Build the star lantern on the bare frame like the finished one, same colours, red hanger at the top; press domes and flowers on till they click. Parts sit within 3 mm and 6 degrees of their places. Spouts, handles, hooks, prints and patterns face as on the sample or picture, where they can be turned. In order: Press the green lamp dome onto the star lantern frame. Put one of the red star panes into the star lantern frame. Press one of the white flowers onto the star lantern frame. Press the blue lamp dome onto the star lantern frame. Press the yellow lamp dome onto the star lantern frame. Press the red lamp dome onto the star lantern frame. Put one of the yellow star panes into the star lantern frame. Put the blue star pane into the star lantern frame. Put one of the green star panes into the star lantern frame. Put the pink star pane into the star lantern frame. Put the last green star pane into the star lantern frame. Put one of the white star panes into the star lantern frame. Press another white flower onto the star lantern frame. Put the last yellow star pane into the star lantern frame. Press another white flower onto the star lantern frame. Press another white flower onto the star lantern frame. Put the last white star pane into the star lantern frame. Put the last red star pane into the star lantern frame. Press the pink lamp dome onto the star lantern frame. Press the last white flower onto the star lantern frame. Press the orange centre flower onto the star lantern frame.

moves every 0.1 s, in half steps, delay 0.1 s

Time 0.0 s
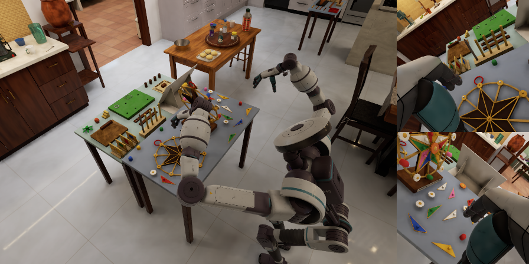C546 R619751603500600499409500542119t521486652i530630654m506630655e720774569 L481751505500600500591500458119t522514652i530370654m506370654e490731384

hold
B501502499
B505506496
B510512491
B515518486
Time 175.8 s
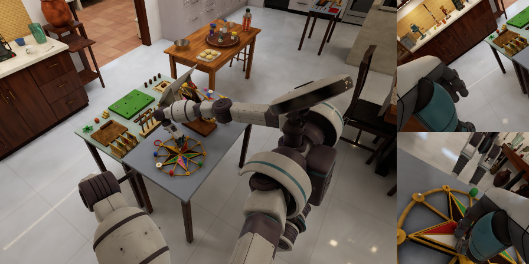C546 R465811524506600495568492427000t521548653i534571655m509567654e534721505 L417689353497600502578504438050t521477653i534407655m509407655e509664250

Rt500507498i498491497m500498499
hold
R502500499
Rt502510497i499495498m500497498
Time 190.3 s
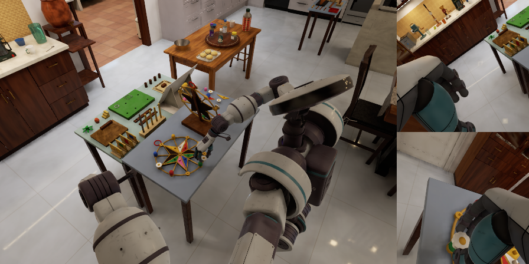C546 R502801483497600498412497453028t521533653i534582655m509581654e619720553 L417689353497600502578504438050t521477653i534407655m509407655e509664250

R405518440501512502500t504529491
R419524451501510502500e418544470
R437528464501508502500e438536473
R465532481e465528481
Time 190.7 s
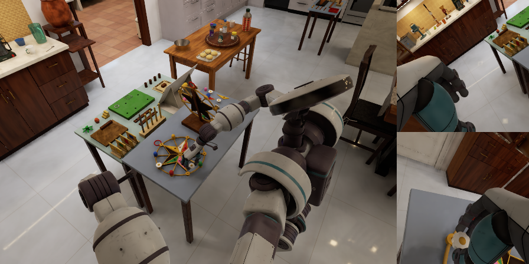C546 R484805472497600499409497460029t522533653i534582655m509581654e601729547 L417689353497600502578504438050t521477653i534407655m509407655e509664250

R487532491e488524487
R498520501e500514494
Re501504498
hold
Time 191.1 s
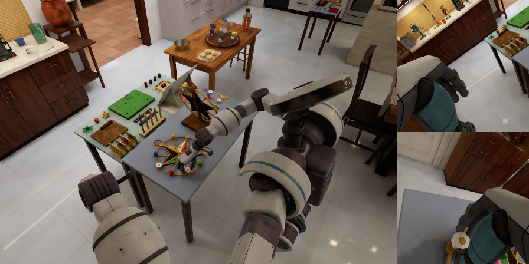C546 R481810471496600499408496461029t522533653i534582655m509581654e600732545 L417688353497600502578504438050t521477653i534407655m509407655e509664250

hold
hold
R500502500498500499500
R502504501495500497500
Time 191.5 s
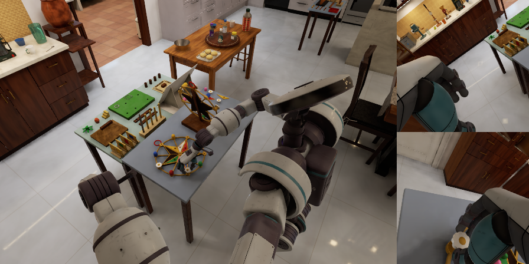C546 R481810470496600499408496461029t522533653i534582655m509581654e600732545 L417689353497600502578504438050t521477653i534407655m509407655e509664250

R502508501
R500510500
R499512498
R500510500
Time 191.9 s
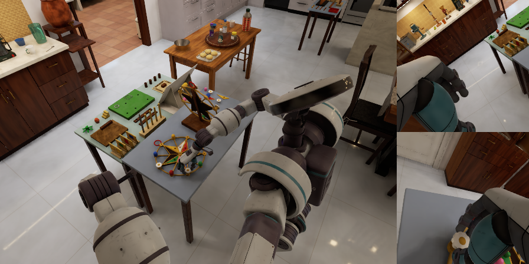C546 R482811470498600497408497461028t522533653i534582655m509581654e600733545 L417689353497600502578504438050t521477653i534407655m509407655e509664250

R500512500
R500516500
R501518502
R501522502
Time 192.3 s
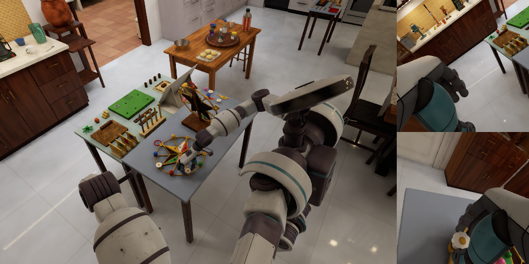C546 R482812470497600497408496461028t522532653i534582655m509581654e600733545 L417688353497600502578504438050t521477653i534407655m509407655e509664250

R501526502
R501530502
R501534502
R499502502500500500500 L497502503
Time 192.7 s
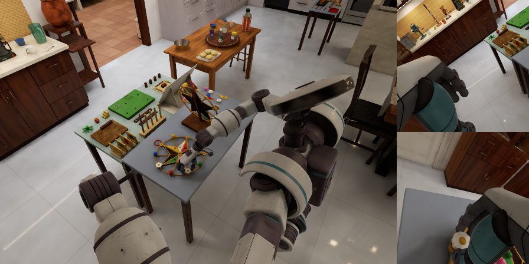C546 R481813470497600497408496461028t522532653i534582655m509580653e600734544 L417689353497600502578504438050t521477653i534407655m509407655e509664250

R497482503500500500500t502525492i498484495m500491497 L497500503
R497476503t500510497i499493498m500495499
Rt500507498i499493499
Rt500508497i499493498m500496499
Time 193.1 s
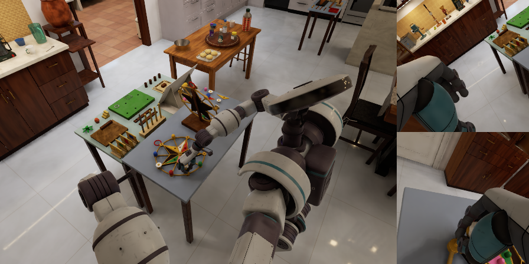C546 R481812470497600497408496461000t524557647i532570652m508567650e600733545 L417689353497600502578504438050t521477653i534407655m509407655e509664250

Rt501510496i499491497m500495499
R500498500t501508498i499492498m500496500
R498490492502500501500t500502500i500495499m500499501
R490480482504500501500t499498502i500497500m500501501
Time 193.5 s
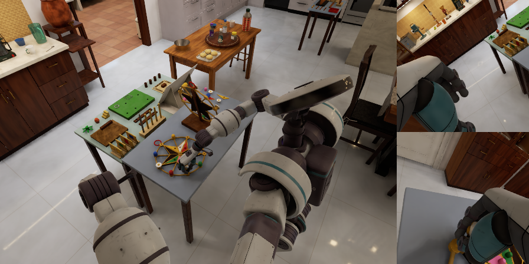C546 R481812470497600497408496461000t524556648i533569653m509566651e600733545 L417689353497600502578504438050t521477653i534407655m509407655e509664250

R477484465t499500501m500499501
R467494451i499497499
R463502444t500503499i499496499m500498500
R461502445t500504499m500498499e448518472
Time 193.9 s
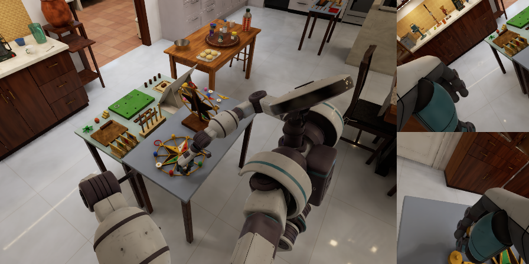C546 R477809462497600498408497461000t523554650i533568653m509566653e591736541 L417689353497600502578504438050t521477653i534407655m509407655e509664250

R464510448501500502500e452518470
R469520453t500505499i500496499m500497499
R482534468t501508497i499494498m499496498
R489536484t501511496i499493498m499495498
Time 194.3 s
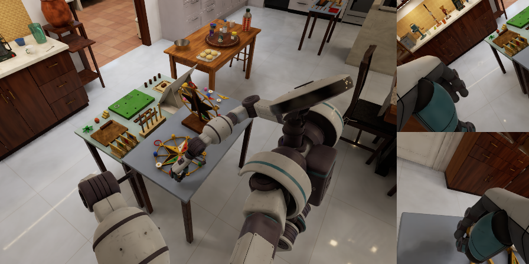C546 R470812452497600499408497461000t523554650i533568654m509566653e583741534 L417689353497600502578504438050t521477653i534407655m509407655e509664250

R497532497t501512495i499493497m499494497
R500520500t501510496m500495498
R500510500t501511496m500494498
R500504500t501506498i499496499m500497499
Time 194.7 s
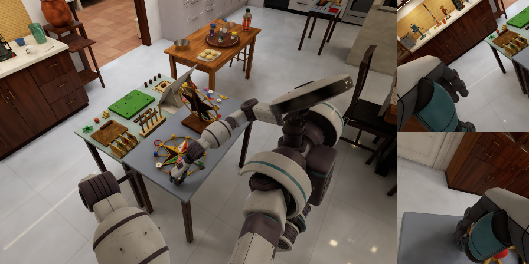C546 R469818451497600499408496461000t523555650i534567653m508565652e583743533 L417689353497600502578504438050t521477653i534407655m509407655e509664250

Rt500502500i500499500m500499500
Rt500500499i499500500m500500499
Rt500500499i500501500m500501500
Rt500499499 L500500500
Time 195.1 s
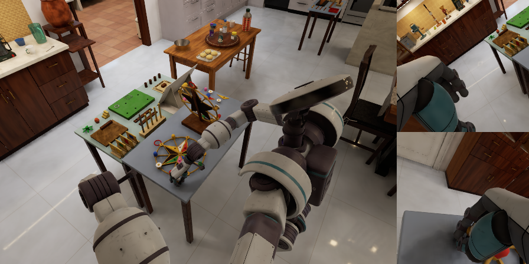C546 R469818451496600499408496461000t523554650i533568654m509566653e583743533 L417689353497600502578504438050t521477653i534407655m509407655e509664250

Rt500499500i500501500m500501500
Rt500497501i500503500m499504500
Rt499492502i500506500m500507500
Rt499490502i500506500m500507501
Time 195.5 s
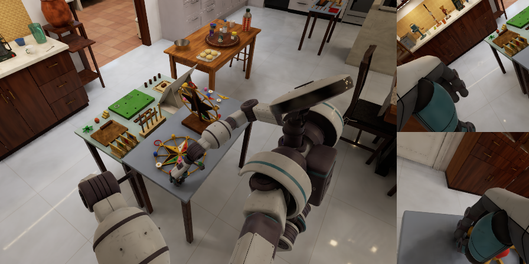C546 R469818451496600499408496461000t523552650i533571654m508569653e583743533 L417689353497600502578504438050t521477653i534407655m509407655e509664250

Rt499491502m501506501
Rt499494502i500503501
Rt499496501m500502501
Rt500496501i500503501m500503501
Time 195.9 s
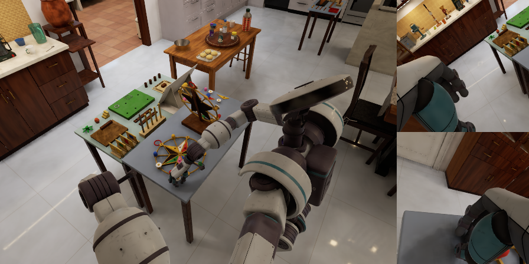C546 R469818451496600499408496461015t522541653i534577655m509576654e583743533 L417689353497600502578504438050t521477653i534407655m509407655e509664250

Ri500502500
Rt500497500
hold
Ri500501500m500501500
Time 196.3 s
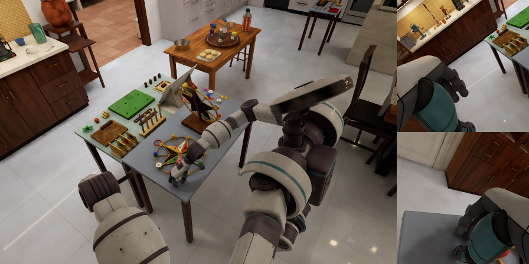C546 R469818451496600499408496461021t521537653i534579655m509579655e583743533 L417689353497600502578504438050t521477653i534407655m509407655e509664250

Rt500498500i500502500m500502500
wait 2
Rt500498500i500502500m500502500
Rt500498500
Rt500498500
hold
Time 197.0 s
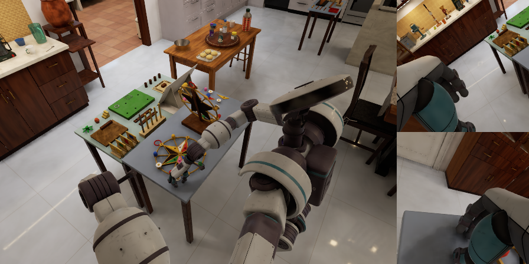C546 R469818451496600499408496461030t521533653i534583655m509584655e583743533 L417689353497600502578504438050t521477653i534407655m509407655e509664250

Rt500498500i500502500m500502500
Rt500498500
Ri500502500m500502500
hold
Rt501498500i500502500m500502500
Rt501497500m500502500
Rt500498500
hold
Rt500498500i500502500m500502500
hold
Ri500502500
hold
Rt500498500i500502500m500502500
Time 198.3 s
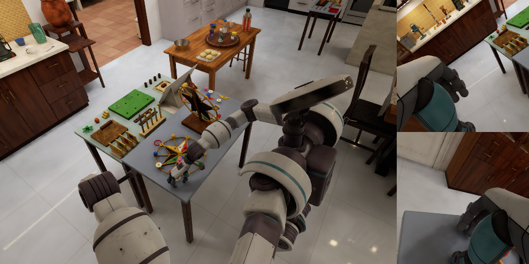C546 R469818451496600499408496461042t521527653i534590655m509590655e583743533 L417689353497600502578504438050t521477653i534407655m509407655e509664250

hold
Rt500498500
hold
Rt500498501i500502500m500501500
Rt500498501m500502500
Rt500498500
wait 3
Rt500499500i500502500m500501500
Rt500498500m500502500
hold
hold
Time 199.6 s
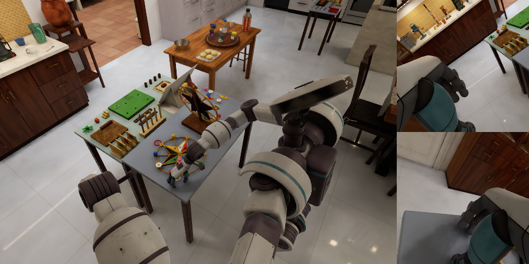C546 R469818451496600499408496461051t521522653i534594655m509594655e583743533 L417689353497600502578504438050t521477653i534407655m509407655e509664250

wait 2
R500482500t501499500i500501500m500501500
R500464500502500499500t501495500i500505500m500505500
R501458496509502503500t500492500i500508500m500508500
R503468491519504507500t500490500i500510500m500510500
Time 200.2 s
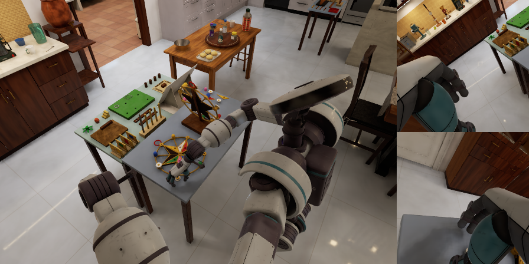C546 R469812451496600501408496461061t521517653i534599655m509599655e583741534 L417689353497600502578504438050t521477653i534407655m509407655e509664250

R505478488526506509500t500489500i500511500m500510500e482504489
R502480487529508508500t500489500i500511500m500511500
R502484487529508508500t500492500
R505486488530508510500
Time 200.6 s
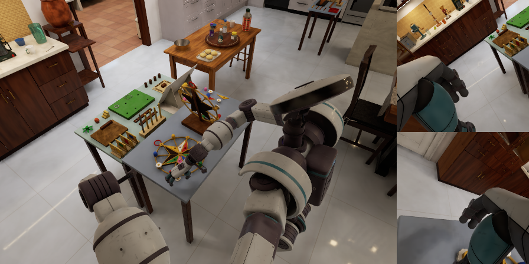C546 R469808449490597520406498465087t521505653i534612655m509612655e579743531 L417689353497600502578504438050t521477653i534407655m509407655e509664250

R503486489526506509500
R502488491521504506500
R501494496513502502500
hold
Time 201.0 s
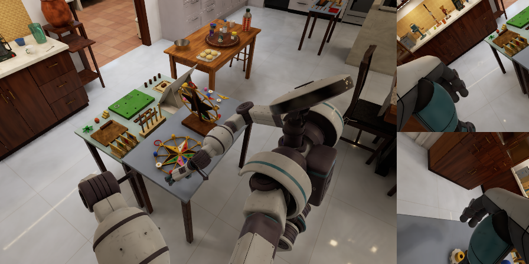C546 R469805448486593534405498468089t521503653i534613655m509613655e575745528 L417689353497600502578504438050t521477653i534407655m509407655e509664250

hold
R500500500500500500500
hold
Rt500498500i498503500m499494498
Rt500493500i494509500m498472489
Rt500488500i492513499m498448464
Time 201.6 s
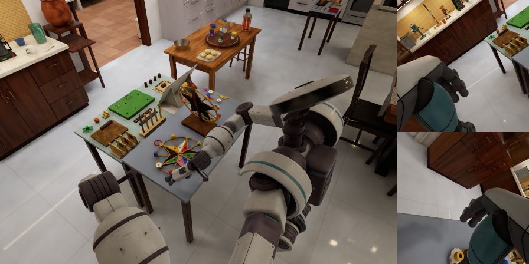C546 R469805448486593535405498468089t521501653i533615655m509608653e575745527 L417689353497600502578504438050t521477653i534407655m509407655e509664250

Rt501487499i492512498m500453447
Rt501491498i494507498
Rt500496499m501494477
Ri498500500m501499491
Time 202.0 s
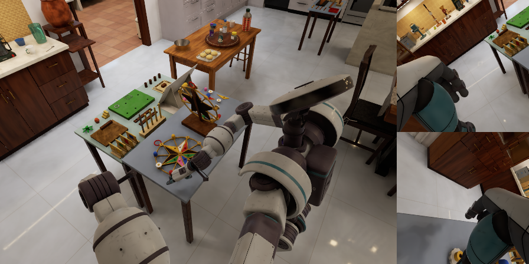C546 R469805448486593535405498468084t522487652i523630653m508555600e575745527 L417689353497600502578504438050t521477653i534407655m509407655e509664250

Ri499500500
R500500500502500501500t500506501i499499500
R500502500514500504500t500510501i499496501m500500499
R502502499525502507500t500512501i500492502
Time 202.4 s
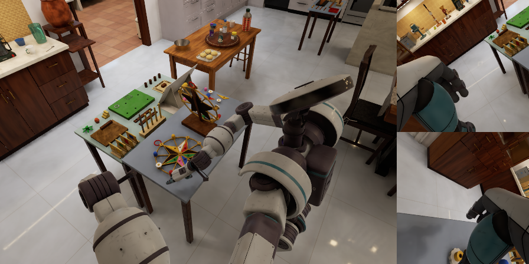C546 R469805449486592536405498468081t521490653i521628653m509554593e574745527 L417689353497600502578504438050t521477653i534407655m509407655e509664250

R500500500530502510500t500511500i500490501e471504479
R500500500533502511500t500510500i500490500
R498502501534502511500t500510500i500490500
R500504500534502511500t500510500i500491500
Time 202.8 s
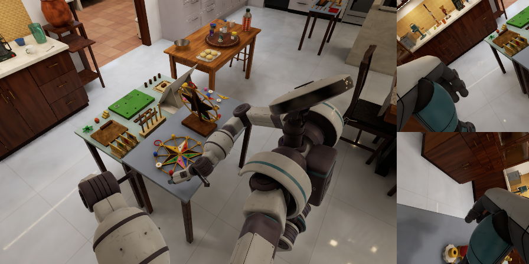C546 R469805450480581555405498468060t521504653i521615654m508554593e569746523 L417689353497600502578504438050t521477653i534407655m509407655e509664250

R501502502534502511500t500511500i500490500
R500504500532500509500t500511500i500490500e468500476
R500506500532500509500t500510500i500489500
R499510498530502510500t500509500i500489500
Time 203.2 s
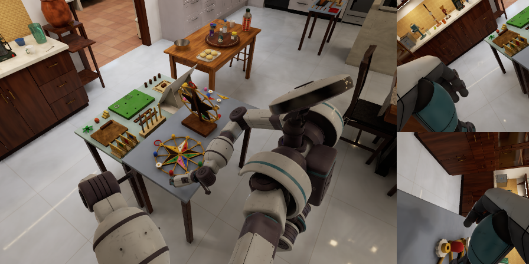C546 R469805451475565572405498469040t521518653i521602655m508554593e563747518 L417689353497600502578504438050t521477653i534407655m509407655e509664250

R501516498528502509500t500508500i501489500
R501518498525502507500t500508500i501490500
R501518498523502506500t500498500i500499500
R501516498521500506500t501505499i501493499m500500498
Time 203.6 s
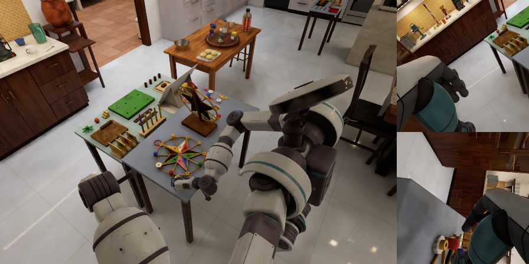C546 R469807451472548583405498469023t521528653i522589655m508554593e559750512 L417689353497600502578504438050t521477653i534407655m509407655e509664250

R499510498514500504500t500499500i500499500m500500501
R499504498507500502500t500503500i500496500m500500501
Rt500503501i500498501m500500501e493494498
Rt500504499i500496499
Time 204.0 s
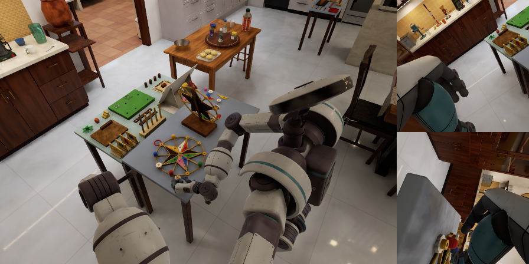C546 R469809450471540587405498469021t522529653i522587655m509554593e558750510 L417689353497600502578504438050t521477653i534407655m509407655e509664250

Rt501516496i502484496m500500497
R501502502t499500500i500499500m500501500
R498508509t500506499i501495499m500500499
R496516514t499493502i499508502m500500502
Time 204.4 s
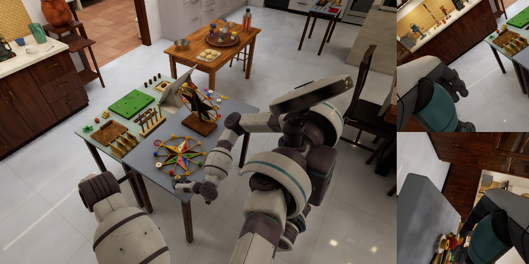C546 R469809451471540587405498469010t522536652i523579653m509555592e557750510 L417689353497600502578504438050t521477653i534407655m509407655e509664250

R495520518i499505501
R493520519m500500501
R493520519
R492520517
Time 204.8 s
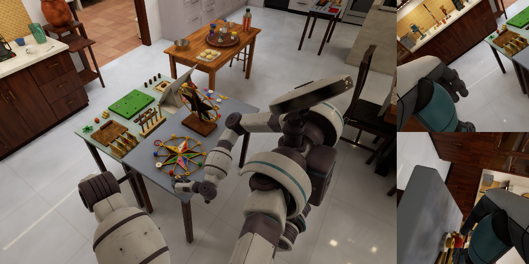C546 R468813454471540587405498469017t521532653i523584654m509554593e559751511 L417689353497600502578504438050t521477653i534407655m509407655e509664250

R492518517
R494516514
R497512509
R499504504
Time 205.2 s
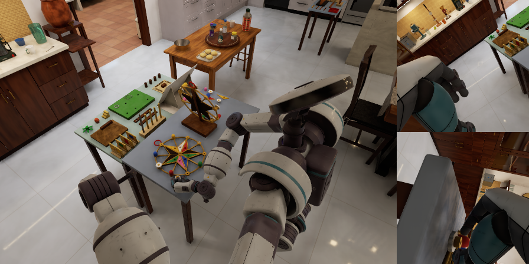C546 R466817458471540587405498469017t521531653i523584654m509554593e560751511 L417689353497600502578504438050t521477653i534407655m509407655e509664250

Re496494501
Rt500503500i500499500
Rt500506500i500496500
hold
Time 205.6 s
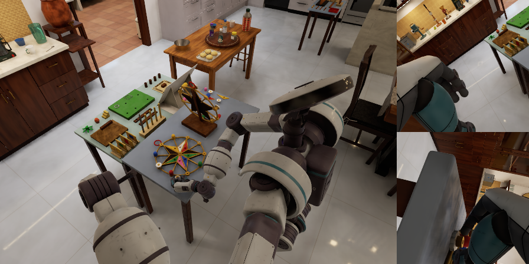C546 R466817458471540587405498469015t521533653i523583654m509554593e560751512 L417689353497600502578504438050t521477653i534407655m509407655e509664250

Rt500505500i500496500
Rt500504500i500496500
Rt500504500i500496500
Rt500504500i500496500
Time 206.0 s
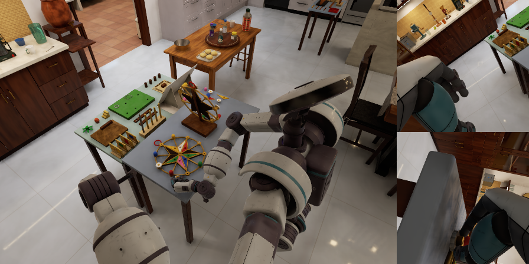C546 R466817458471540587405498469007t521539653i523578655m509554593e560751512 L417689353497600502578504438050t521477653i534407655m509407655e509664250

Rt500501500i500499500
Rt501505498i501495498m500500498
Rt501510497i501490497m500499496
Rt502511497i502489497
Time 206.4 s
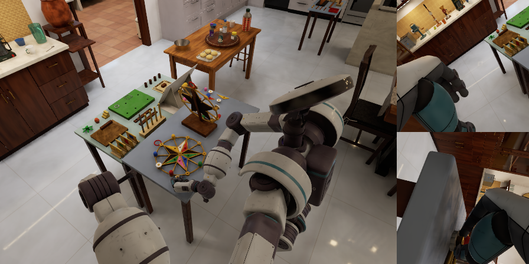C546 R466817458471540587405498469004t521540653i524577654m509555592e560751512 L417689353497600502578504438050t521477653i534407655m509407655e509664250

Rt501511497m500500496
Rm500500496
Rm500500496
Rm500500496
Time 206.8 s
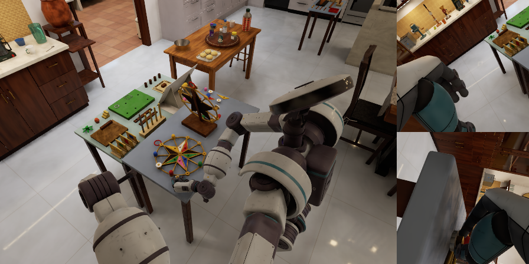C546 R466817458471540587405498469003t521541653i524576655m509554587e560751512 L417689353497600502578504438050t521477653i534407655m509407655e509664250

R500496500
R505476496m500500496
R511456495498500499500
R513452494489500497500t502511497m500501497e505480524
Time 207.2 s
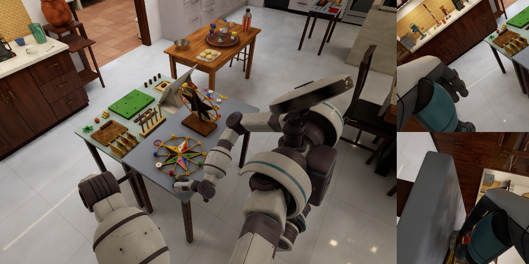C546 R467814457471540587405498469003t521541653i524576655m509554582e560749513 L417689353497600502578504438050t521477653i534407655m509407655e509664250

R513462494477500494500
R509476495470500490500
R506488498466500489500m500501499
R504494499464500490500
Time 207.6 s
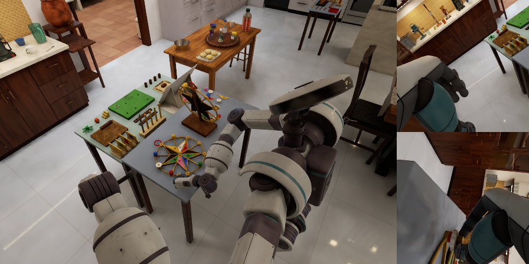C546 R469808456474556579405498469004t521541653i524576655m509555580e564747519 L417689353497600502578504438050t521477653i534407655m509407655e509664250

R506496498462500490500e534490532
R506496498462500490500
R506496500461500489500
R506498500461500489500
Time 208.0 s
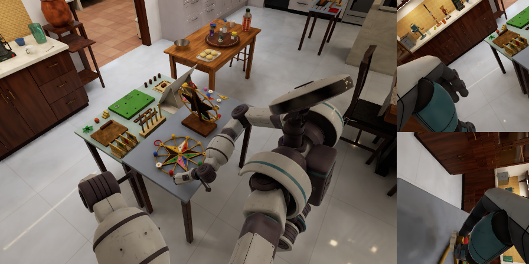C546 R471808455478576561405497470004t521541653i524576655m509556579e571745525 L417689353497600502578504438050t521477653i534407655m509407655e509664250

R504498501462500490500
R504498501462500490500
R504498501461500489500e533486528
R505498503461500489500
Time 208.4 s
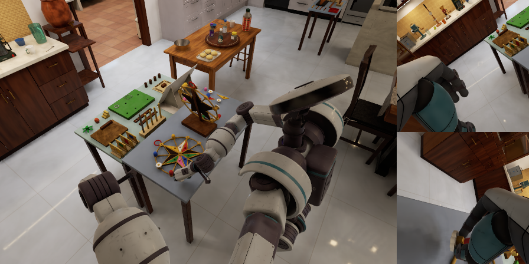C546 R472808454485591539404497471004t521541653i524576655m509556579e579744530 L417689353497600502578504438050t521477653i534407655m509407655e509664250

R505500503462500490500
R506502500462498490500
R507502502462498490500
R505500503461500489500
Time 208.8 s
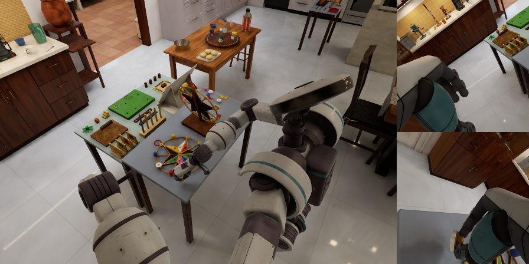C546 R474808453492599513404496471004t521541653i524576655m509556579e585742535 L417689353497600502578504438050t521477653i534407655m509407655e509664250

R505504503461500489500e522484518
R504502501461500489500
R505504503461500489500
R504504501462500490500
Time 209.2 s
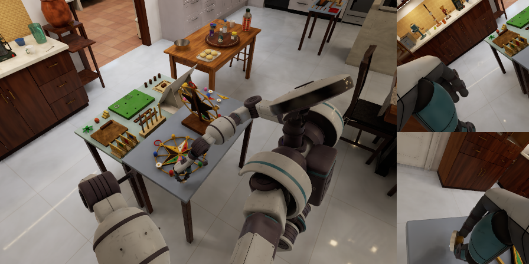C546 R475809452501599486404497473004t521541653i524576655m509556579e590739538 L417689353497600502578504438050t521477653i534407655m509407655e509664250

R505504503462500490500
R507506502461500489500
R504504501461500489500
R504506501461500489500
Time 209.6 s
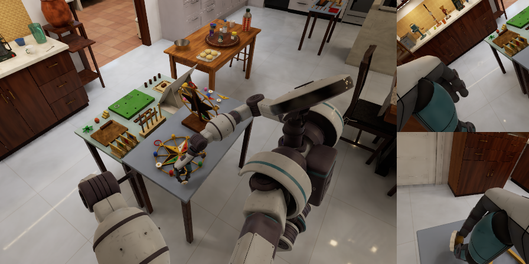C546 R476809451508591460404497474004t521541653i524576655m509556579e593738540 L417689353497600502578504438050t521477653i534407655m509407655e509664250

R504506501462500490500
R506508500462500490500
R506508498461500489500
R506508498461500489500
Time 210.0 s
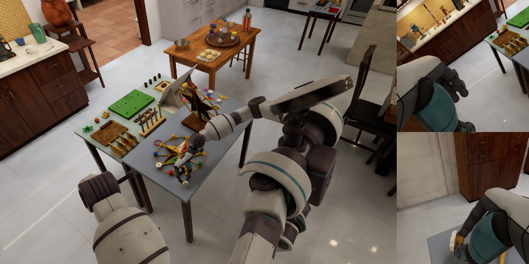C546 R478810450514577438403497475004t521541653i524576655m509556579e597746536 L417689353497600502578504438050t521477653i534407655m509407655e509664250

R506514498464500490500e514552469
R504530499477500494500
R501542498491500497500
R501532498498500499500
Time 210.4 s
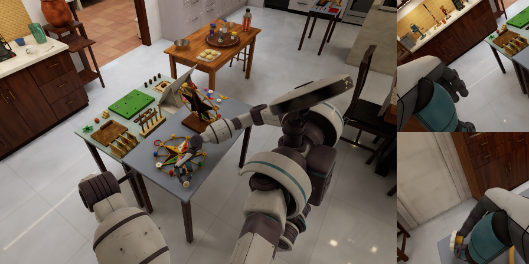C546 R479813449518562424403498475004t521541653i524576655m509556579e598755531 L417689353497600502578504438050t521477653i534407655m509407655e509664250

hold
hold
hold
R500502500
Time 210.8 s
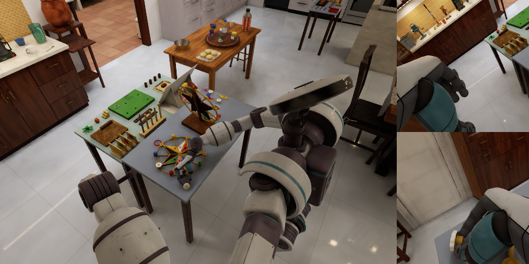C546 R479816449518561423403498475004t521541653i524576655m509556579e599756530 L417689353497600502578504438050t521477653i534407655m509407655e509664250

R498504501
R498508501
R500510500
R500510500
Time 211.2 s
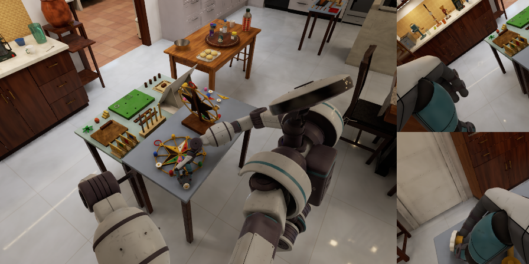C546 R479818449518561423403498475004t521541653i524576655m509556579e598757529 L417689353497600502578504438050t521477653i534407655m509407655e509664250

R500508500t503510497i501489497
R500508500
hold
hold
